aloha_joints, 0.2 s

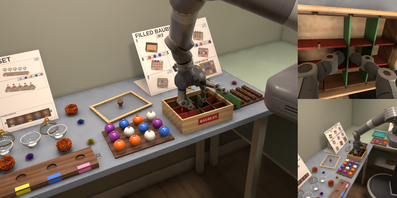R joints -66 60 -56 119 41 51 67, 476 83 859, -6 -25 -97, -25 -94 25, 10, tips 0 -18 176, 30 120 160, 0 16 178, -30 120 160. Torso joints 823. Base. Camera -213 811 1455, 70 -51 -49, -62 -78 -7
[-1.150, 1.053, -0.973, 2.071, 0.724, 0.894, 1.174, 0.07, 0.000, -0.018, 0.176, 0.030, 0.120, 0.160, 0.000, 0.016, 0.178, -0.030, 0.120, 0.160, 0.823, 0.000, 0.000, 0.000]

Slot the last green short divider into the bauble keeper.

[-1.150, 1.053, -0.973, 2.071, 0.724, 0.894, 1.175, 0.07, 0.000, -0.018, 0.176, 0.030, 0.124, 0.157, 0.000, 0.016, 0.179, -0.030, 0.124, 0.157, 0.823, 0.000, 0.000, 0.000]
